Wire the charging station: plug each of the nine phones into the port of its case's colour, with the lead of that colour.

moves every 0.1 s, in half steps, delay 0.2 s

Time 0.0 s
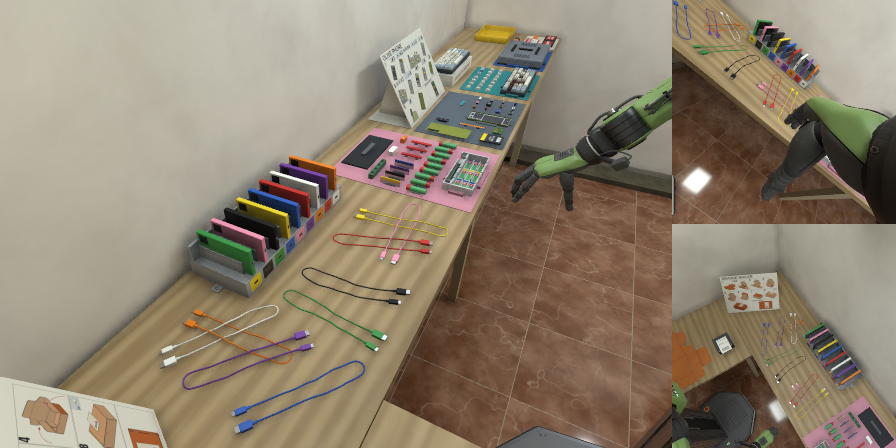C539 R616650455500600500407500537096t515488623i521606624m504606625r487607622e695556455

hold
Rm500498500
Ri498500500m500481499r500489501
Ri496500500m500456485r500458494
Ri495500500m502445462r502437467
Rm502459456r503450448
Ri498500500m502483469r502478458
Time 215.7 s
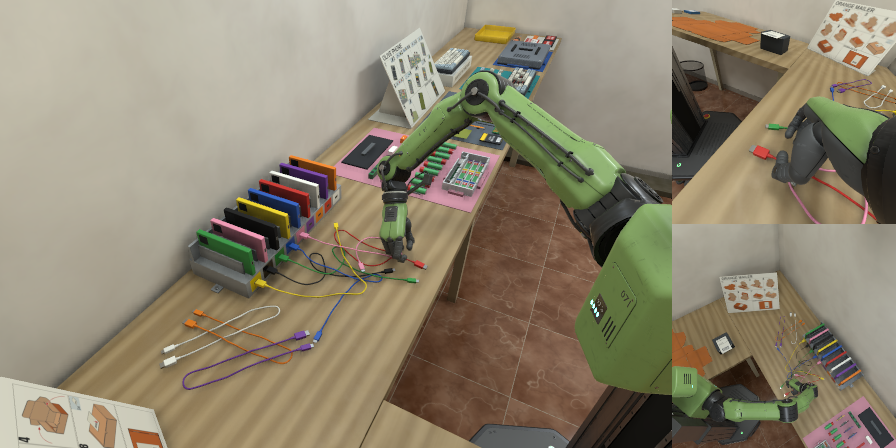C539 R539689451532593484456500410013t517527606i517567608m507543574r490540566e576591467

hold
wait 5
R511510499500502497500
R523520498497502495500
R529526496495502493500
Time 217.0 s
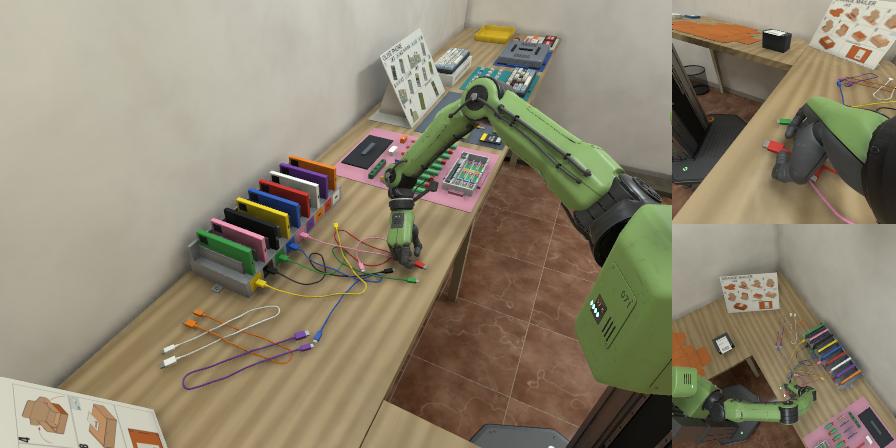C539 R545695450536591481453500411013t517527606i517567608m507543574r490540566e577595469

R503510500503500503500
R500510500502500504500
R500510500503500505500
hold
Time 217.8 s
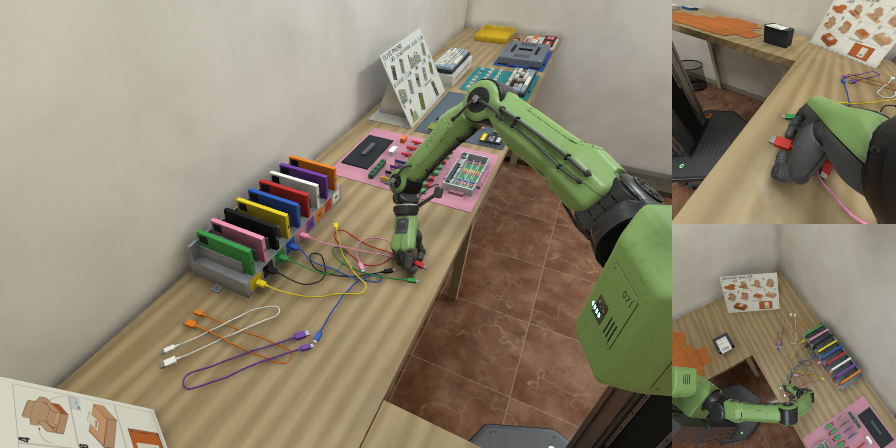C539 R546697450533593483454500411012t518527606i518566607m507543574r490540566e578596469

Rt499503500i500496500
R503508503500502500500t499503500i501496500
hold
Rt499503501
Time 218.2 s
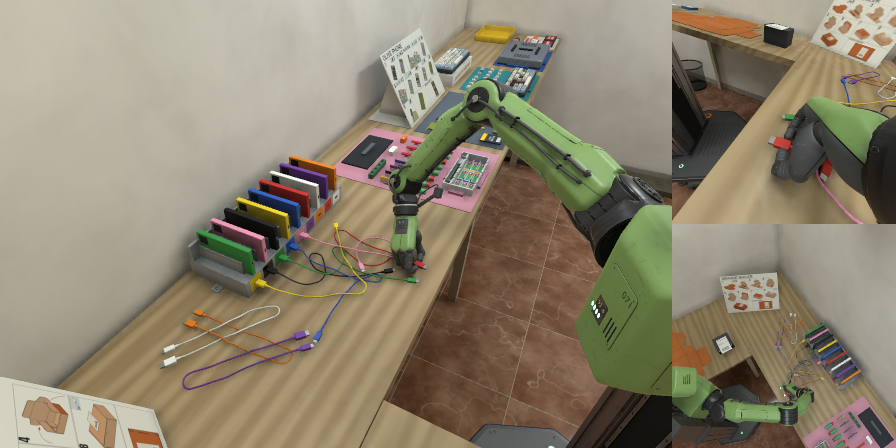C539 R546697450533593483453500412006t519531606i518562607m507543574r490540566e578596470

R503506500t499502499i500498499
R503504500498500499500t500511495i502489495m500500498r500501498
R503500500498500496500t501519490i503482489m500500497r500500497
R503496500498498496500t501520490i503482489m500500497r500500497
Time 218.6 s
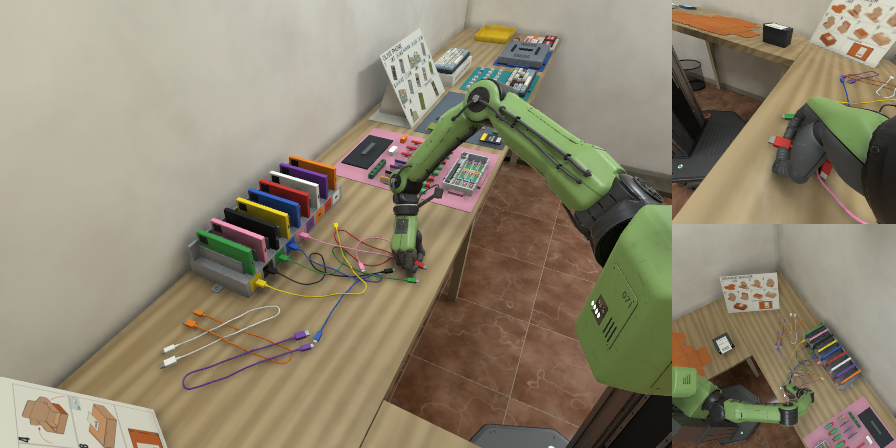C539 R546698450533593483453500412004t519533605i519560606m507543574r490540565e578596470

R503490500497498495500i503481489m500500497r500500497
R500478500495498491500t501516492i502484491m500500497r500500497
R498470499493500487500t501511494i502488493m500500497r500500497
R498466499493500487500t501507497i501492496m500500497r500500497
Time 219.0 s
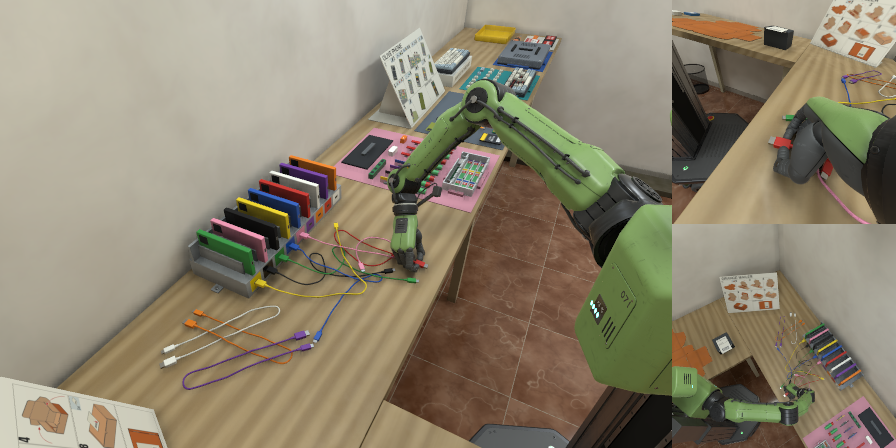C539 R547695450537591481454500411003t518534606i518560608m507543569r490541561e577595469

R500466500493500487500t500504498i500494497m500500497r500501497
R500476500495500491500t501503498i501495497m500500497r500501497
Ri501496498m500500497
Rm500501498r500501499
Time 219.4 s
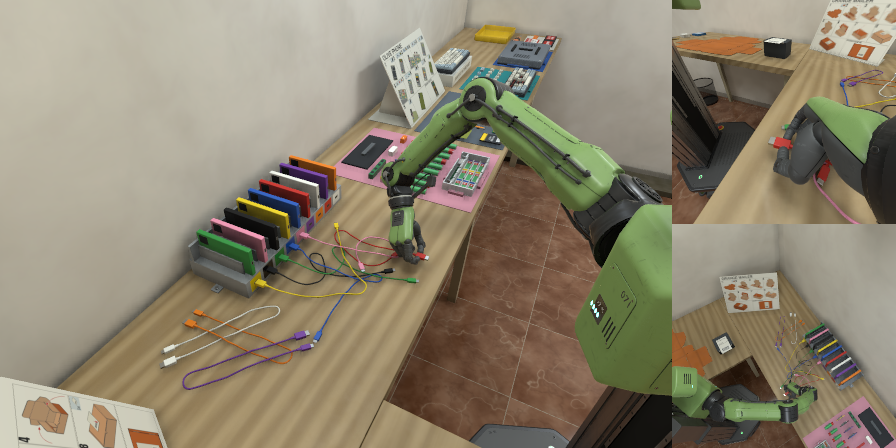C539 R547689450545586476454500411003t518533606i518560608m507544566r490541557e576594468

Rt500502499r500502500
Rr500501500
hold
Rm500500501r500500501
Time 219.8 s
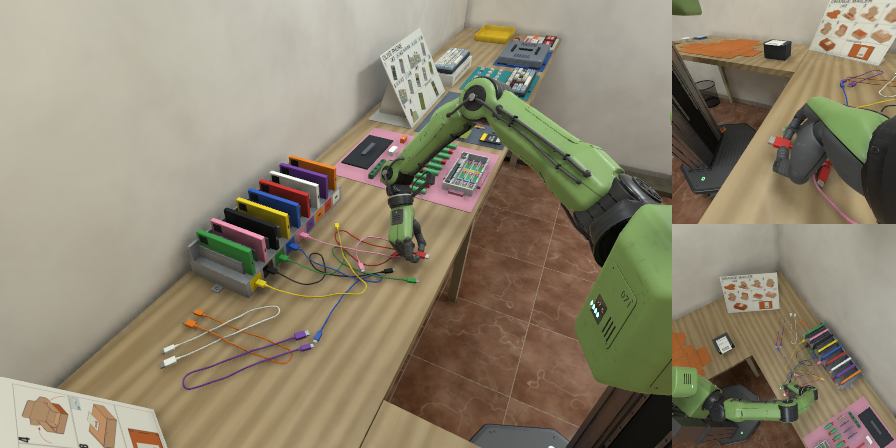C539 R547689450545586476454500411004t519533606i518560608m507544564r490543557e576594468

R503502500
hold
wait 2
R516494490491498498500t500504498i501494497r500499500
R535488479480496496500t500507497i501492496
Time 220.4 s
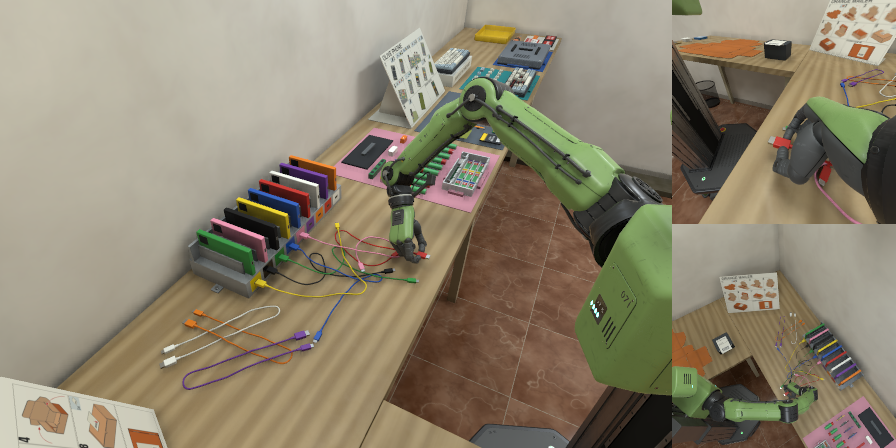C539 R547689450545586476454500411004t519533606i518560608m507544564r490543557e576594468

R550482471470496496500m500500499r500500499
R556476466465496495500t500508497i501491496
R559472463465494492500
R559470463465494489500
